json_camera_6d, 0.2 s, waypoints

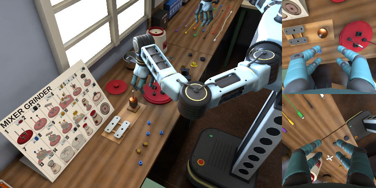R 384 -449 1322, 0 71 70, 44 63 -64, 36, tips 19 -26 131, 19 26 131, -19 26 131, -19 -26 131. L 12 -34 961, 1 71 70, 62 -55 55, 39, tips 19 28 131, 19 -28 131, -19 -28 131, -19 28 131. Base. Camera 815, 0 -71 -70
{"right": {"position": [0.384, -0.449, 1.322], "rotation": [0.897, -0.314, 0.313, 0.443, 0.628, -0.639], "gripper": 0.036, "thumb": [0.019, -0.026, 0.131], "index": [0.019, 0.026, 0.131], "middle": [-0.019, 0.026, 0.131], "ring": [-0.019, -0.026, 0.131]}, "left": {"position": [0.012, -0.034, 0.961], "rotation": [-0.782, -0.435, 0.447, 0.623, -0.554, 0.552], "gripper": 0.039, "thumb": [0.019, 0.028, 0.131], "index": [0.019, -0.028, 0.131], "middle": [-0.019, -0.028, 0.131], "ring": [-0.019, 0.028, 0.131]}, "base": [0.000, 0.000, 0.000]}

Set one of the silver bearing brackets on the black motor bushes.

{"right": {"position": [0.384, -0.449, 1.322], "rotation": [0.897, -0.314, 0.313, 0.443, 0.629, -0.639], "gripper": 0.036, "thumb": [0.019, -0.026, 0.131], "index": [0.019, 0.026, 0.131], "middle": [-0.019, 0.026, 0.131], "ring": [-0.019, -0.026, 0.131]}, "left": {"position": [0.000, -0.023, 0.950], "rotation": [-0.906, -0.293, 0.306, 0.424, -0.640, 0.641], "gripper": 0.039, "thumb": [0.019, 0.027, 0.131], "index": [0.019, -0.027, 0.131], "middle": [-0.019, -0.027, 0.131], "ring": [-0.019, 0.027, 0.131]}, "base": [0.000, 0.000, 0.000]}
